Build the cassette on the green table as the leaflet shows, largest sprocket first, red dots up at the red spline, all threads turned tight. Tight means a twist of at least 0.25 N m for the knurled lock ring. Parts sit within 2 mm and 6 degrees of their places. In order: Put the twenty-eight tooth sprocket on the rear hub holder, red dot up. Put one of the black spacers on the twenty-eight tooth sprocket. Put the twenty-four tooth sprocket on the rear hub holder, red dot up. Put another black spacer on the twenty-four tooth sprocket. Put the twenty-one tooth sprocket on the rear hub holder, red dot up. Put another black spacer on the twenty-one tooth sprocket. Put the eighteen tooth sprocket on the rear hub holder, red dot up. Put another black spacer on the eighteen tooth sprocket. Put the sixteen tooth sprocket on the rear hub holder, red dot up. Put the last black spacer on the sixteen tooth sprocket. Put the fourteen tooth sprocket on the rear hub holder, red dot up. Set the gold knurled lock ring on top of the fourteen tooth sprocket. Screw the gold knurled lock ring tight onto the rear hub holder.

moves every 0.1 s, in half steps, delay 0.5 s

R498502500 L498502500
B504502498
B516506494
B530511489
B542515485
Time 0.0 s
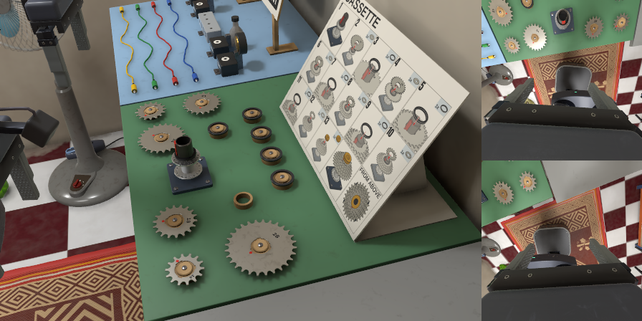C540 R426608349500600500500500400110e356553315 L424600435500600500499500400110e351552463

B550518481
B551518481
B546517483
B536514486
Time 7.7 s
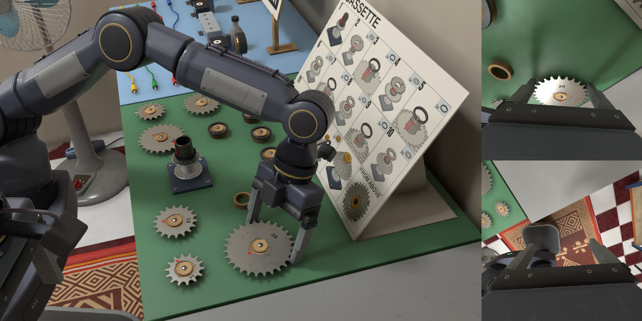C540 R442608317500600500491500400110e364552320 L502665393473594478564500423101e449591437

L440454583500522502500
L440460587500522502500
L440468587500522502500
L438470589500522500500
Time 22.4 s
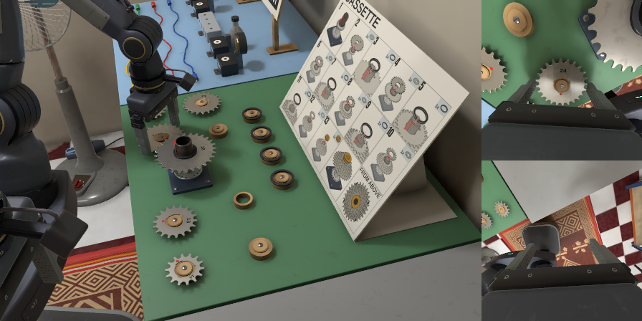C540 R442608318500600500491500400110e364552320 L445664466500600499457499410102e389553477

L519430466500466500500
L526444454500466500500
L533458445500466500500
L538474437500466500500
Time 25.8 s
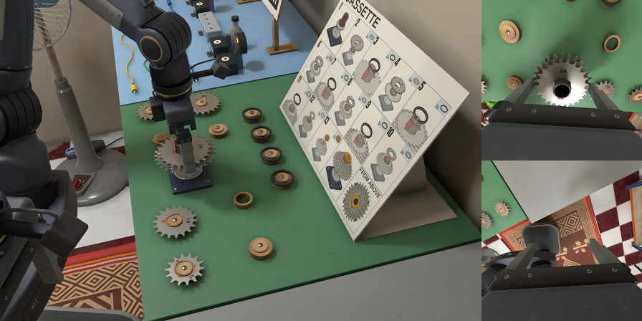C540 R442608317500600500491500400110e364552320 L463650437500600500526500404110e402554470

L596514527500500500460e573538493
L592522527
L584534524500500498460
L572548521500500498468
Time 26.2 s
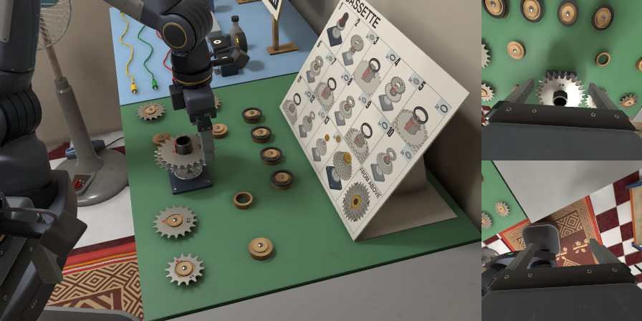C540 R442608317500600500491500400110e364552320 L474646440500600500526500403110e407555468

L547548512
L522538506
L504518500
L498508500
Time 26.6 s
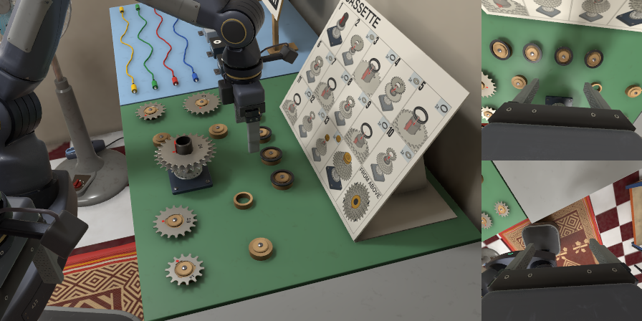C540 R442608317500600500491500400110e364552320 L495649446499600499526500403083e422563466

hold
hold
hold
L498514500502502498500
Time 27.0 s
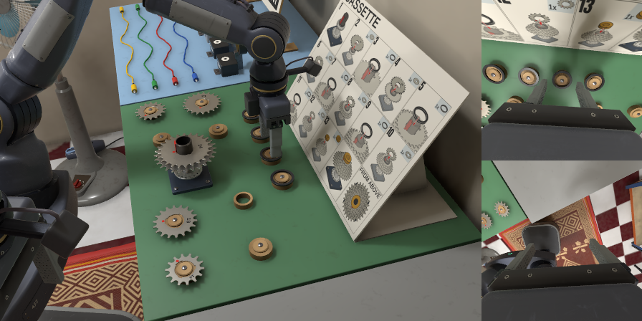C540 R442608317500600500491500400110e364552320 L504658448499600499526500403058e433571465

L498526500
L498526500
L498516500
L498510500
hold
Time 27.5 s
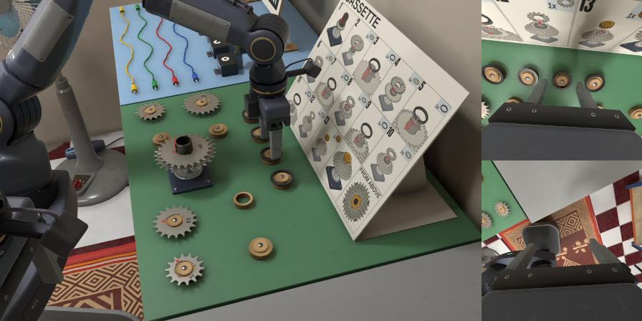C540 R442608317500600500491500400110e364552320 L504658448500600499526500403058e433571465

hold
L498500502500500500460
L498500500500500500460
L500500500500500500460
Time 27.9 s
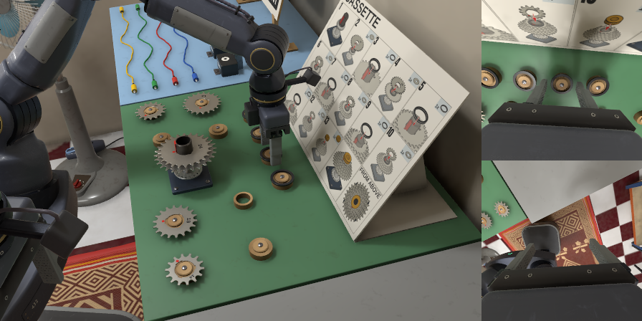C540 R442608317500600500491500400110e364552320 L504663448500600500525500403058e434572464

hold
L498502500500500500460
L498502500500500500490
L498500500500500500490
L496488500500500500490
L492470499
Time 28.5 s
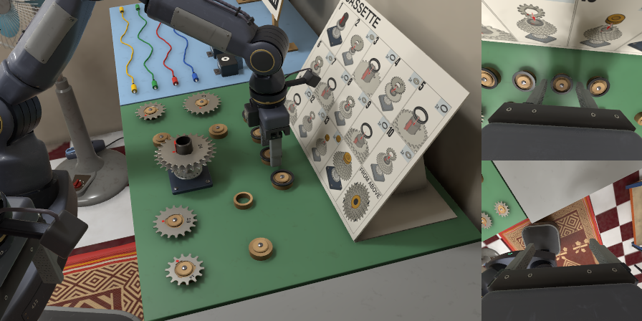C540 R442608317500600500491500400110e364552320 L504663448500600501525500403054e434573464

L468450493
L441438487
L421440481
L412450478
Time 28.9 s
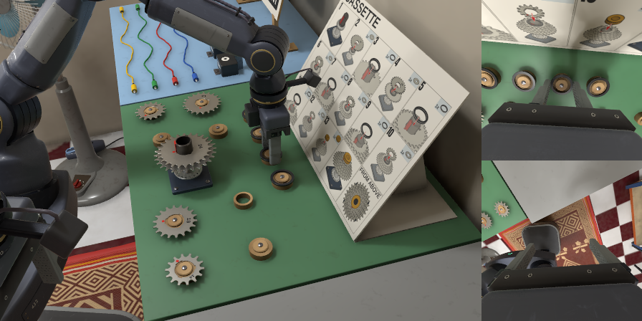C540 R442608317500600500491500400110e364552320 L504663448500600501525501403044e434573464

L406460477
L404466477
L402474475
L404480475
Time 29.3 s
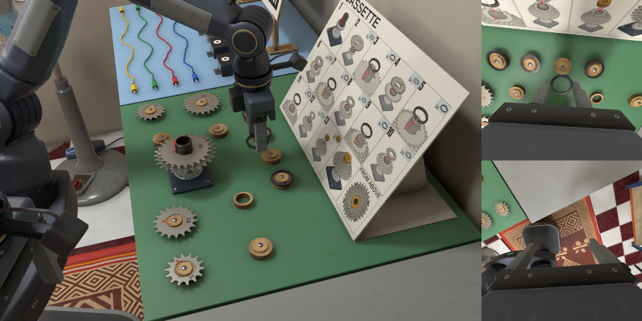C540 R442608317500600500491500400110e364552320 L495652446501600501525500403044e427566465

L431496484
L461510490
L484512497
L496506500
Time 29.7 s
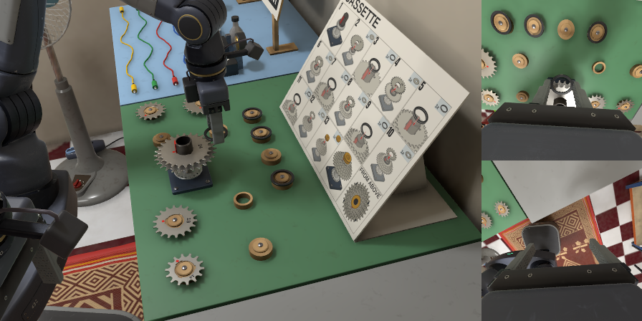C540 R442608317500600500491500400110e364552320 L475643441501600501525500403044e410557468

hold
hold
hold
L500504500
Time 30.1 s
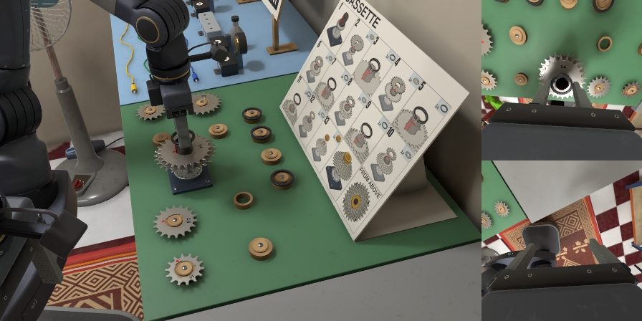C540 R442608317500600500491500400110e364552320 L463642437500600501525501403044e399553470

L500510500
L498516502
L498524502
L498530500
L498524500
L498514500
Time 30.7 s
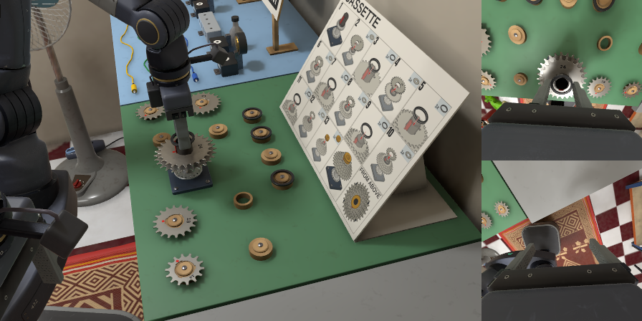C540 R442608317500600500491500400110e364552320 L463643437500600501525501403044e399553470

L498508500
hold
hold
L500504500500500500510
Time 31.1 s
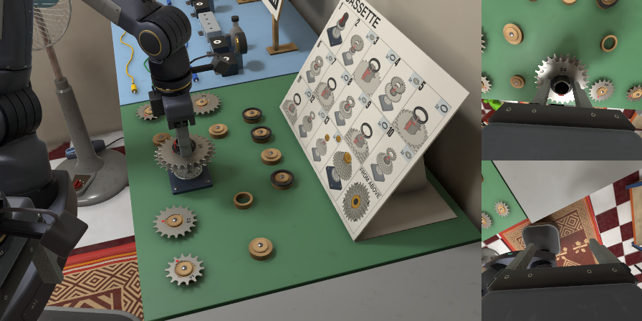C540 R442608317500600500491500400110e364552320 L463648437500600501525501403044e401554470

hold
hold
L498504502
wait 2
L498492498500492500540
L498472500500480500540
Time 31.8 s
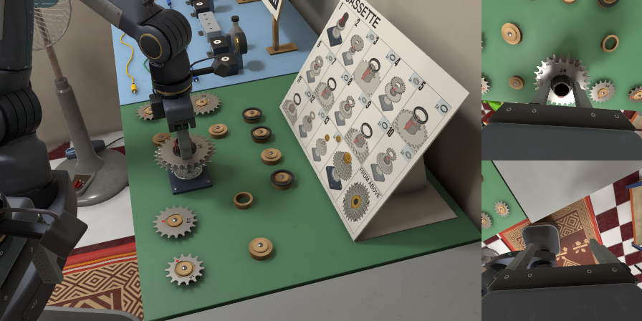C540 R442608317500600500491500400110e364552320 L463649437500600501525501403044e402554469

L499450508500464498536
L498438518500450498500
L499440530498442500500
L500446542498438502500
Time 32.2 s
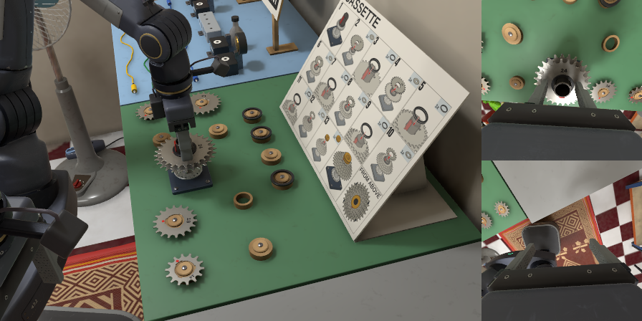C540 R442608318500600500491500400110e364552320 L463649438500600501526501403061e402554470

L499454554500438502500
L499462560500438500500
L500470564500438500500
L502478568500438500500
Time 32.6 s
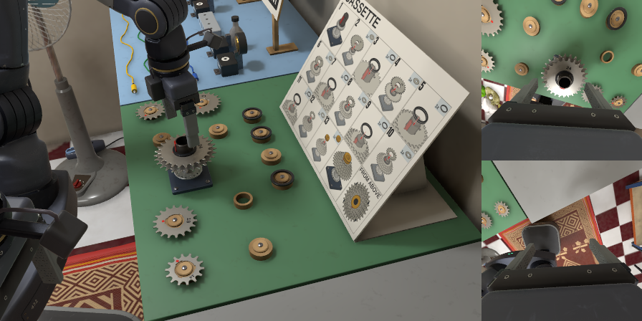C540 R442608317500600500491500400110e364552320 L463638440501600500553500415094e397553471

L501488572500442500500
L499496576500450500500
L498508584502466500500
L501520595502484500500
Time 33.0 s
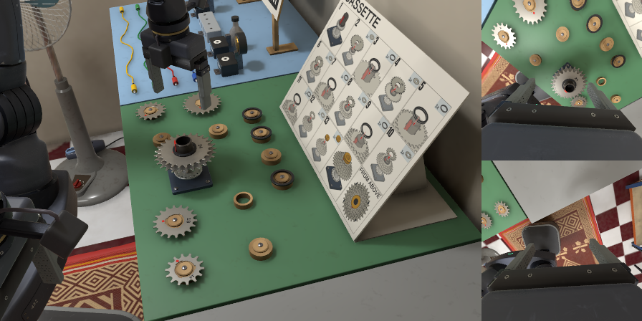C540 R442608317500600500491500400110e364552320 L463628452500600500586500449105e390552473

L503536599
L501554595
L501570580
L500582566
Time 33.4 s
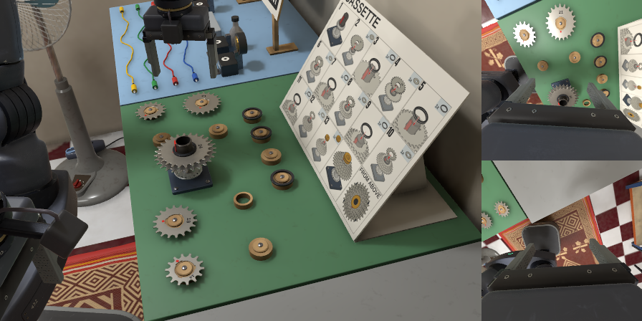C540 R442608317500600500491500400110e364552320 L464625468500600499599500487105e387552475

L500592548
L499596530500500498500
L499584516
L497554506
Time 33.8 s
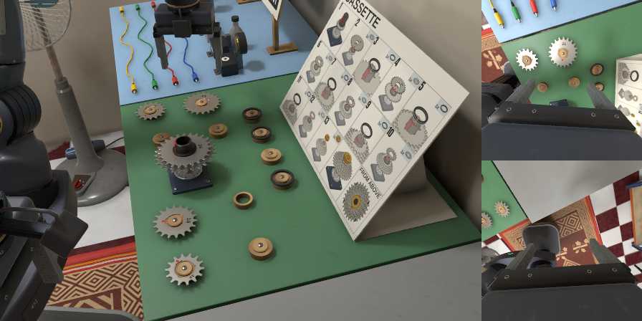C540 R442608318500600500491500400110e364552320 L464634488500600500600500491105e390553476

L498526500
hold
hold
L498500500
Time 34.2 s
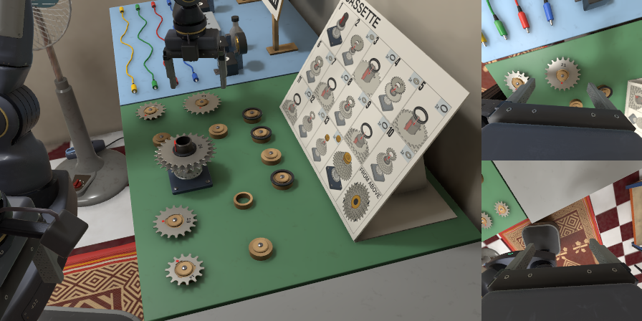C540 R442608318500600500491500400110e364552320 L465654498500600499600500491105e399556477

hold
L500508500
L502520498
L502526496
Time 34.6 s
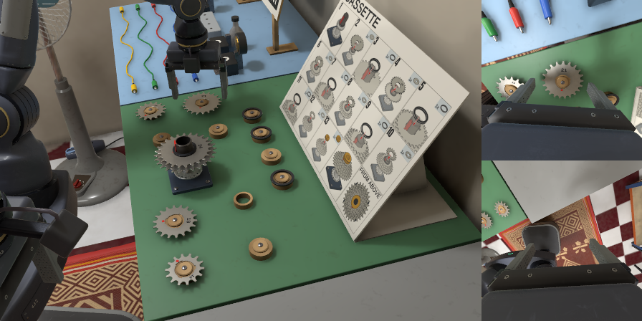C540 R442608318500600500491500400110e364552320 L465659498500600500600500491105e403557478

L500520498
L498512500500500500460
L498506500500500500460
L498502500500500500460
hold
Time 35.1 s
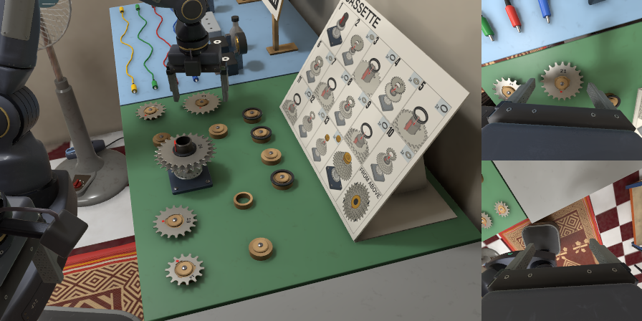C540 R442608318500600500491500400110e364552320 L465662498500600500600500491105e404558478

L498500500500500500460
L498500500500500500490
L498492498500504500490
L498476496500508500490
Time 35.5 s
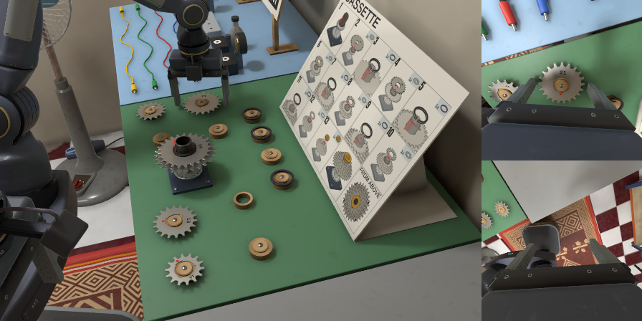C540 R442608318500600500491500400110e364552320 L465664498500600500600500491101e406558478

L498460476500520500500
L495448441500540500500
L494446413502554500500
L495452401500558500500
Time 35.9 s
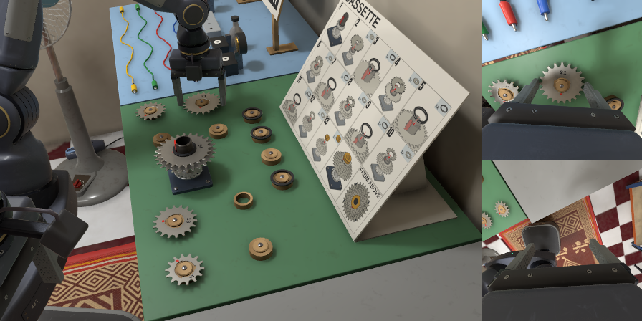C540 R442608318500600500491500400110e364552320 L465664498500600500600500491090e406558478

L495462397500558500500
L496466395500558500500
L494470393500560500500
L494476393498558502500
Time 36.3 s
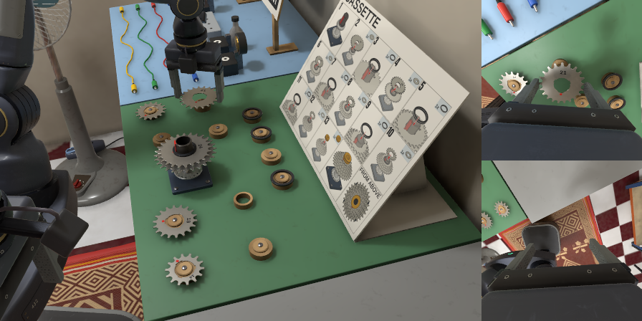C540 R442608318500600500491500400110e364552320 L465654489500600500595500469090e400556477

L494480389498558502500
L494484391500558500500
L494494407500550500500
L496508439498534500500
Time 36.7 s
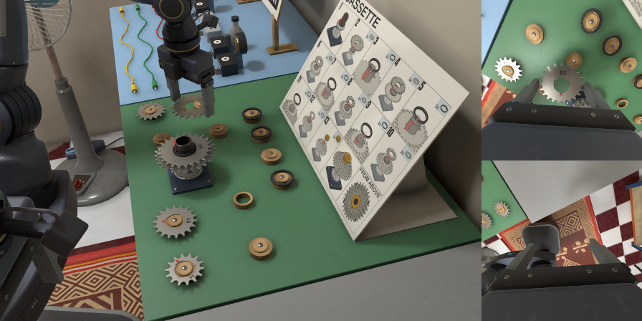C540 R442608317500600500491500400110e364552320 L464646467500600501573500431090e394553475

L497512472498516500500
L497508490
hold
hold
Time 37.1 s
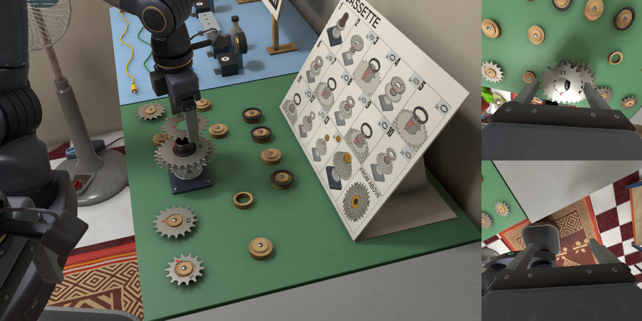C540 R442608317500600500491500400110e364552320 L463641443500600501536501407090e396553472

hold
L498502502
L498506504
L498510504
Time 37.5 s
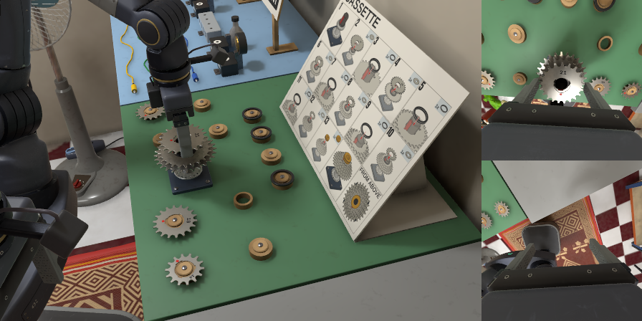C540 R442608317500600500491500400110e364552320 L463643437500600500526500403090e399553470

L500514502
L500520500
L498522500
L498518502
L498514502
hold
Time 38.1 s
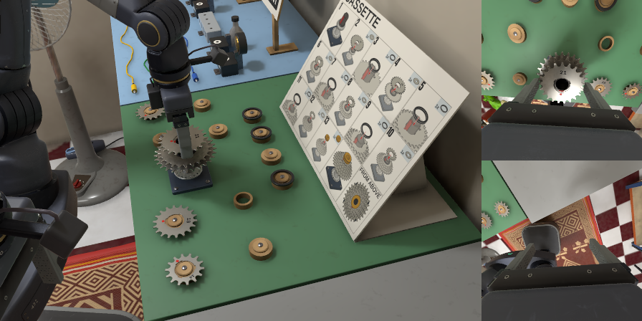C540 R442608317500600500491500400110e364552320 L463644438500600500526500403090e399553470

hold
L498504500500500500511
hold
hold
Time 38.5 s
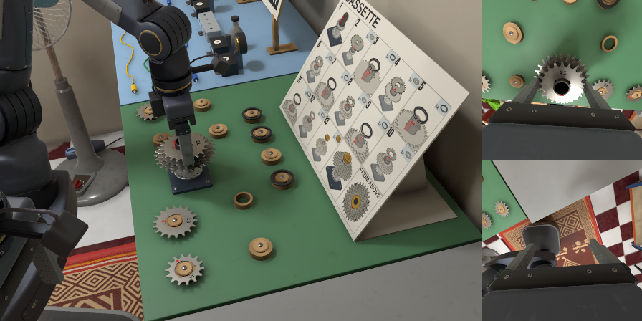C540 R442608317500600500491500400110e364552320 L463648437500600500526500403090e401554469

hold
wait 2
L500498502
L502480504
L507462509
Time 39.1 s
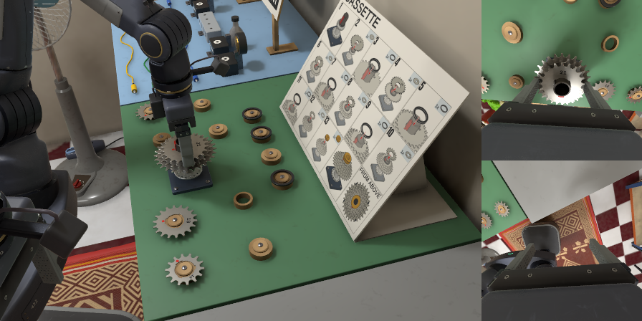C540 R442608317500600500491500400110e364552320 L463649437500600500526500403096e402554469

L530456525
L554464545500502500460
L569484557500502500460
L573504561500500500460
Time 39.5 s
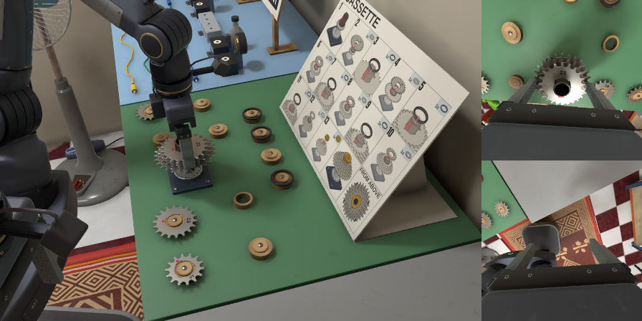C540 R442608317500600500491500400110e364552320 L463648438500600500526500403101e402554469

L575520561
L573530559500500498465
L569538557
L565546554
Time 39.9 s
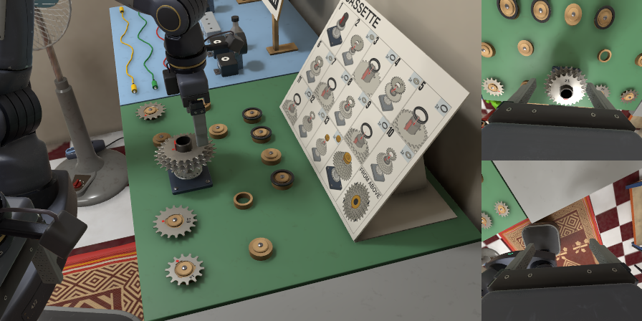C540 R442608317500600500491500400110e364552320 L471640444500600500525500403101e402554470

L556558545e557540513
L543562536e549538513
L522548518
L506528505
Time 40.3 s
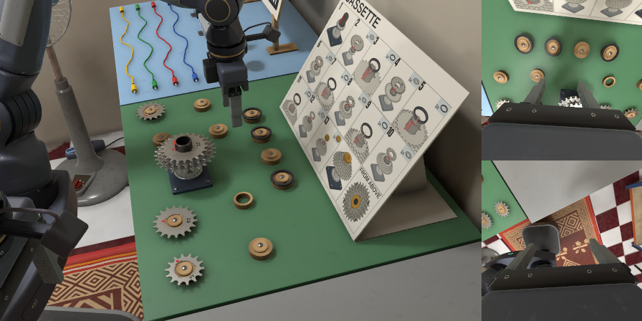C540 R442608317500600500491500400110e364552320 L488644457499600500525500403061e413559470

L498512500
hold
hold
hold
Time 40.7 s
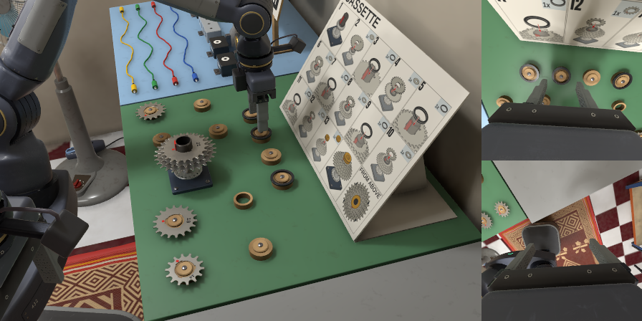C540 R442608318500600500491500400110e364552320 L499656466499600500525500403058e426567472

hold
hold
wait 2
L500514500
L502528500
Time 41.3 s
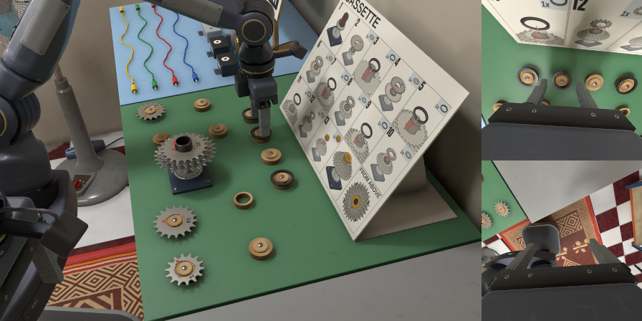C540 R442608318500600500491500400110e364552320 L499658466500600500525500403058e427569472

L500528500
L498516500
L498508500
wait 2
L498500500500500500460
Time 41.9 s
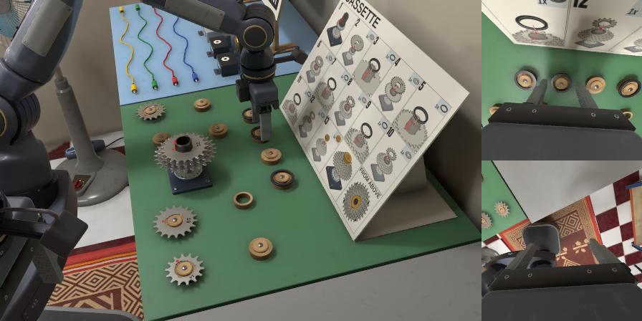C540 R442608318500600500491500400110e364552320 L499662466500600500525500403058e429570472

L498500500500500500460
L498500500500500500460
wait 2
L500500500500500500460
L498498500500500500490
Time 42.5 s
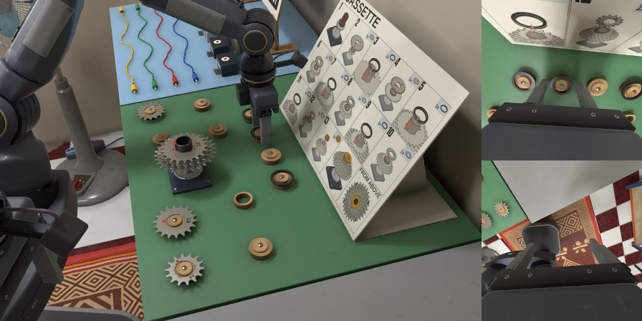C540 R442608318500600500491500400110e364552320 L499663466500600500525500403058e429570472

L496486498500500498490
L491468493500500498490
L470450477
L446438459
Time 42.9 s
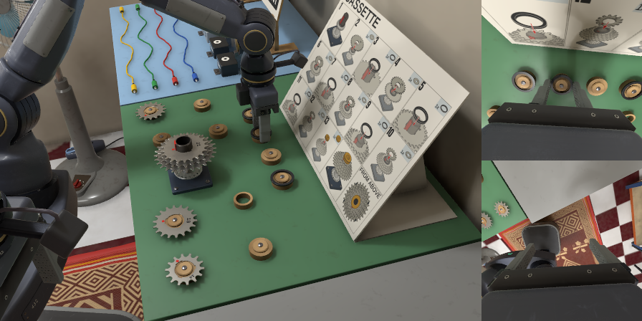C540 R442608318500600500491500400110e364552320 L499663466500600500525500403045e429570472

L429442447
L421452441
L417458436
L415464436
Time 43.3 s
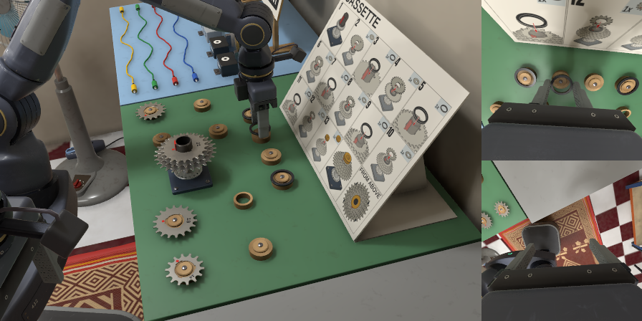C540 R442608318500600500491500400110e364552320 L498658465501600500525500403045e427569472

L415474436
L419482438
L438496452498500502500
L464510475
